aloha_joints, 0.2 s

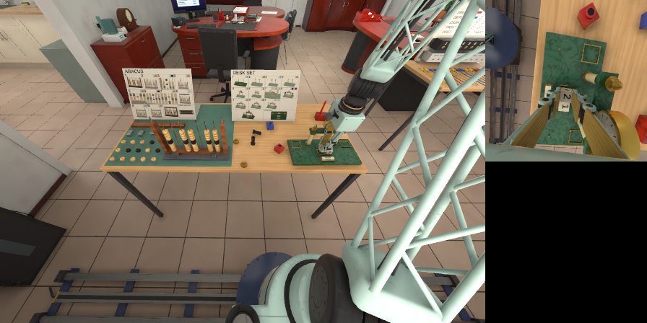R joints 20 32 123 5 20 -115, 643 -209 839, 9 0 -100, 100 1 9, 28. Torso joints 24. Base. Camera 55 211 1447, 62 1 -79, 1 -100 0
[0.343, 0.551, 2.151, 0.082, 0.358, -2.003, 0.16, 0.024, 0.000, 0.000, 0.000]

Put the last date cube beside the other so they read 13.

[0.343, 0.565, 2.155, 0.086, 0.339, -2.008, 0.11, 0.024, 0.000, 0.000, 0.000]
